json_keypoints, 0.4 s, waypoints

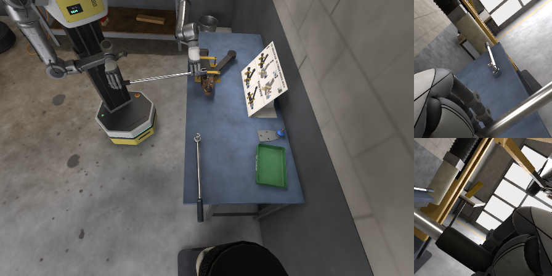R 405 -68 120, 47 -21 -86, 70 -49 51, 6, tips 17 40 135, 25 62 136, 6 61 135, -11 62 131. L 646 318 166, 20 -7 -98, -81 54 -21, 9, tips 16 -34 134, 26 -60 135, 5 -60 135, -11 -65 131. Base. Camera 1351 -324 1025, -32 39 -87, 69 72 7
{"right": {"points": [348.5, -42.2, 222.4, 396.2, -61.4, 113.2, 414.3, -74.1, 126.4], "thumb": [16.7, 39.7, 134.8], "index": [24.8, 62.3, 136.1], "middle": [6.5, 61.0, 135.0], "ring": [-10.9, 62.1, 131.2]}, "left": {"points": [622.1, 326.9, 283.3, 634.3, 326.2, 163.0, 658.1, 310.3, 169.1], "thumb": [15.9, -34.3, 133.6], "index": [25.8, -59.7, 135.1], "middle": [5.1, -59.7, 135.1], "ring": [-10.8, -65.4, 130.7]}, "base": [0.0, 0.0, 0.000]}

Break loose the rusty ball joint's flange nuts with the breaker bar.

{"right": {"points": [316.4, -17.1, 221.1, 363.8, -42.7, 113.4, 377.1, -53.6, 123.7], "thumb": [20.7, 57.7, 127.8], "index": [23.8, 51.3, 132.1], "middle": [6.5, 61.5, 135.8], "ring": [-11.9, 59.1, 130.2]}, "left": {"points": [618.9, 328.3, 283.1, 634.3, 323.1, 163.8, 649.7, 311.1, 168.0], "thumb": [17.0, -66.5, 119.6], "index": [21.8, -44.7, 128.1], "middle": [5.6, -47.9, 129.0], "ring": [-11.0, -63.3, 129.7]}, "base": [0.1, 0.0, 0.000]}
